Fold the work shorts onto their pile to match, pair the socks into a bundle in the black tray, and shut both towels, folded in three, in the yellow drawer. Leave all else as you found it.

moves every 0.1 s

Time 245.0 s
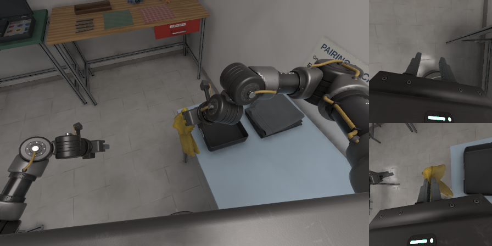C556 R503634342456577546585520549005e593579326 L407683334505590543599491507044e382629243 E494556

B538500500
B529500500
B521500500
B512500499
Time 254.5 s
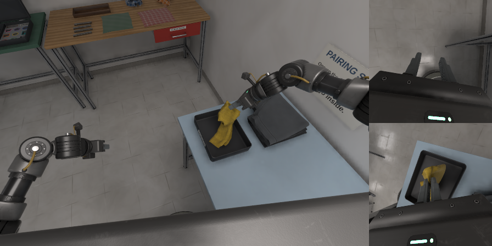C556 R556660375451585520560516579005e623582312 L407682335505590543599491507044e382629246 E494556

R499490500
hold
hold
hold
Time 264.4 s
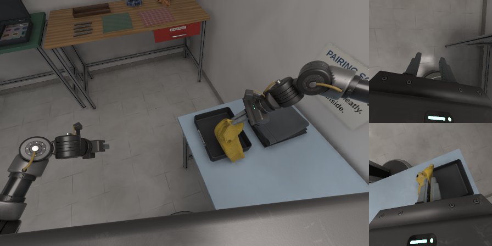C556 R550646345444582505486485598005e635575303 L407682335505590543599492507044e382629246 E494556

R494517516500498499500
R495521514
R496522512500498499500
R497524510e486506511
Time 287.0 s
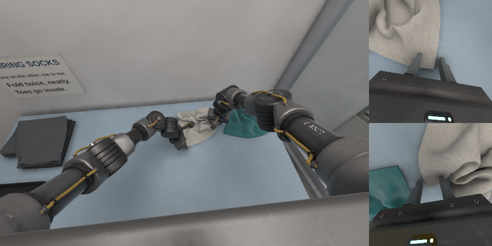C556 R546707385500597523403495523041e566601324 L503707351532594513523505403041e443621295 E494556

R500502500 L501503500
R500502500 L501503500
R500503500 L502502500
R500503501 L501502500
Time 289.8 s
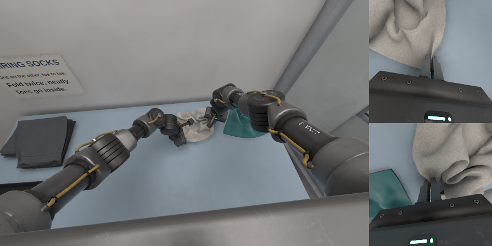C556 R541705385498598521405492529005e561601324 L502705355532593515522508403004e445618297 E494556

R498480496496509505500 L496480501504500500500
R498479494497510505500 L495480500504501500500
R498478495497510506500 L494479501504501500500
R498479495497510506500 L494479502504501500500
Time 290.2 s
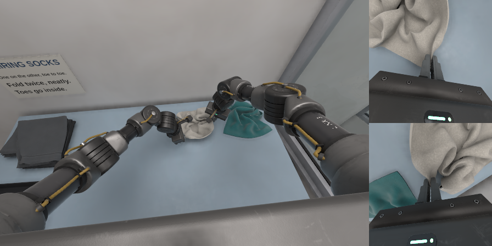C556 R541698383494598518409487540005e572596327 L501698356532593519522513403004e437621296 E494556

R498479496497510507500 L494479502505501500500
R497477495497511508500 L493478502505501500500
R498475495498511509500 L491476502506501500500
R496474494499511509500 L491474502507501500500
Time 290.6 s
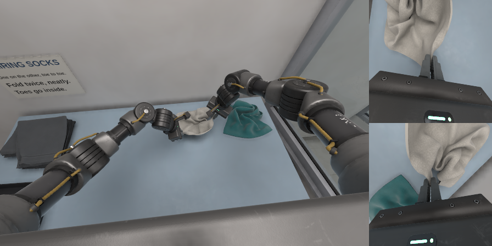C556 R540687381485598516419479555005e582593327 L497687357532591527520521404004e429622294 E494556

R496474493499510509500 L489474502507501500500
R495474494500511510500 L487473502508501501500
R494474494500511512500 L486473503509501501500
R493473493501511512500 L485473502510502501500
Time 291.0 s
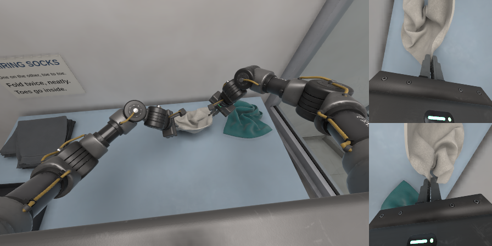C556 R538677379474595519433468567005e594591324 L492676358532587537519532407004e421622293 E494556

R493472493503510512500 L483473502510502501500
R492471493504510513500e531498487 L481472502511502501500
R491471492504511513500 L480471503511502500500
R490468493505511513500 L478469503512502501500
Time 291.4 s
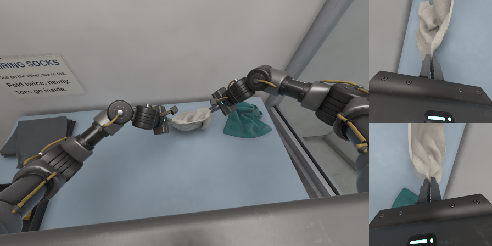C556 R534665376462588529450454574005e607590319 L484665359532581548516546413004e410622290 E494556

R490468493507510513500 L477468503512502501500
R489466493509509513500 L476466504513502501500
R489465493509508512500 L476465504514502501500
R488464494510507511500 L477464504514502502500
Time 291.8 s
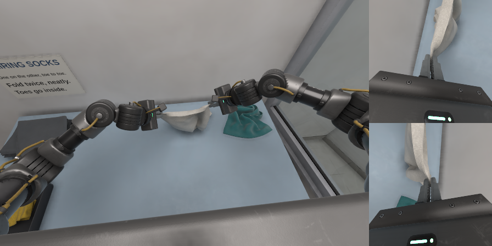C556 R530651373453576544468438572005e616592312 L474651360532572562512561422004e399619287 E494556

R488464496510506509500 L478464505513502502500
R488463497510506508500 L480462506512502501500
R489463499509505507500 L482463507511502501500
R489463500509504506500 L483462507510501501500
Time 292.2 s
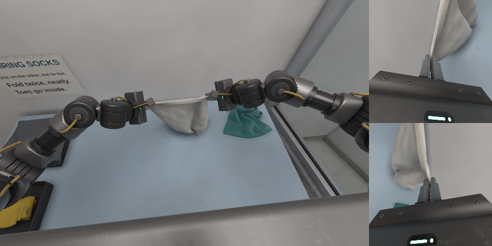C556 R525636372450564558481427565005e620592309 L467636363533562572509573433004e389615284 E494556

R489462501509503505500e502494502 L484462507510501501500
R489463502509503505500e500494503 L484462507510500501500
R490464503509503504500e499495504 L485464507510501502500
R490465503509502504500e497496504 L486465508509501502500
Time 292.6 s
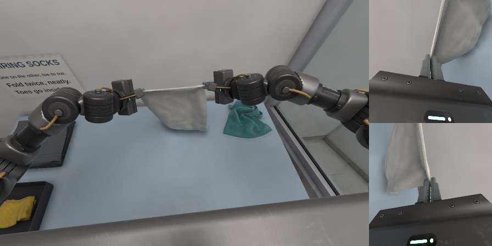C556 R521621373448553567488418556005e620590311 L461621365533552579507582443004e383610284 E494556

R491466504508502503500 L487466508508500501500
R492467505508502503500 L487467508508500501500
R492468506507502502500 L488468508507500501500
R492469505507502502500 L488470508507500501500
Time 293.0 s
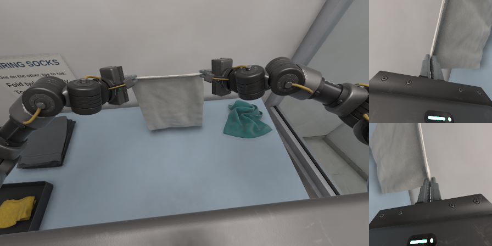C556 R517607375448544573492412548005e618587313 L456607369533544584505587452004e379604286 E494556

R492469506507502502500 L488469508507500501500
R493470506507501501500 L489471507507500501500
R493471507506501501500 L490471507506500501500
R494472507505501501500 L491473507505500501500
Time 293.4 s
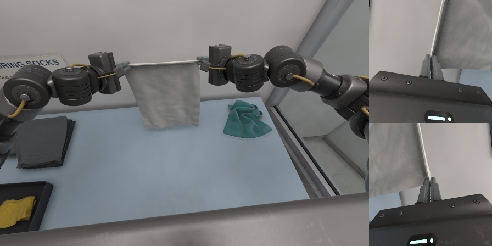C556 R513595377448536577495408540005e615584317 L452596372533537587504591460004e376600287 E494556

R494474507505501501500 L491473508505500500500
R494474507505501501500 L491475508505500500500
R494476507505501500500 L492476507505500501500
R494475508505501500500e493486509 L492476507505499501500
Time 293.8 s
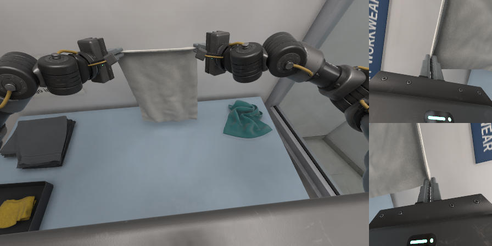C556 R511585380449531580496406534005e611581320 L449585375533531589503594466004e375595288 E494556

R495478507504501500500 L493478507504499500500
R497485505 L496485505
R500494502501500500500 L498494501501500500500
hold
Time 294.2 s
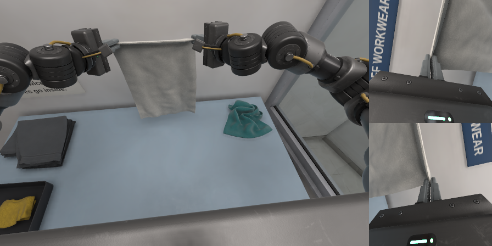C556 R509580382449528581497405531005e610577323 L448580376533528590504595469004e374592290 E494556

hold
hold
hold
hold
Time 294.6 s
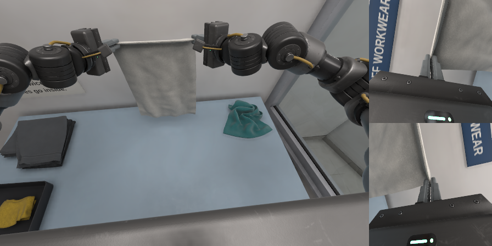C556 R509580382449528581497405531005e610577323 L448580376533528590504595469004e374592290 E494556

hold
hold
hold
hold
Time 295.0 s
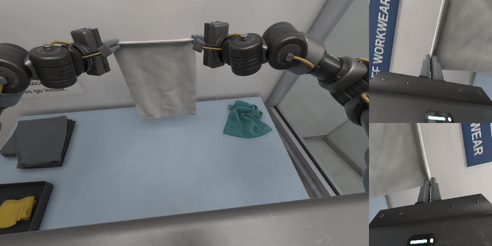C556 R509580382449528581497405531005e610577323 L448580376533528590504595469004e374592290 E494556

hold
hold
hold
hold
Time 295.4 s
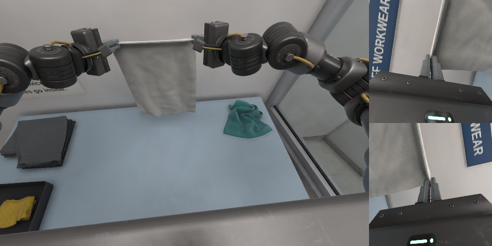C556 R509580382449528581497405531005e610577323 L448580376533528590504595469004e374592290 E494556

hold
hold
hold
hold
